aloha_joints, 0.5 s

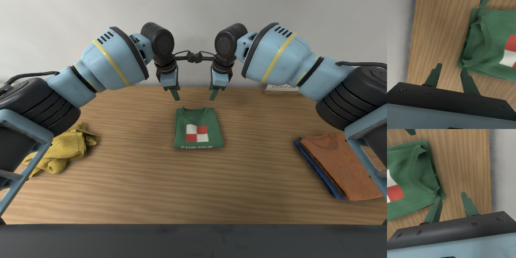R joints 122 16 -85 64 84 -81 -41, 672 -77 891, 20 13 -97, 98 -2 20, 46. L joints 117 15 -75 66 77 -87 -40, 666 69 894, 20 -15 -97, -98 -3 -20, 46. Torso joints 332. Base. Head 0 52. Camera 213 0 1226, 62 0 -79, 0 -100 0
[2.047, 0.264, -1.309, 1.156, 1.338, -1.511, -0.693, 0.42, 2.132, 0.276, -1.476, 1.124, 1.467, -1.419, -0.715, 0.42, 0.332, 0.000, 0.000, 0.000, 0.001, 0.906]

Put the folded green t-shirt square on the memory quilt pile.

[2.026, 0.305, -1.259, 1.190, 1.369, -1.554, -0.440, 0.39, 2.120, 0.341, -1.437, 1.176, 1.504, -1.464, -0.469, 0.39, 0.332, 0.000, 0.000, 0.000, 0.004, 0.906]
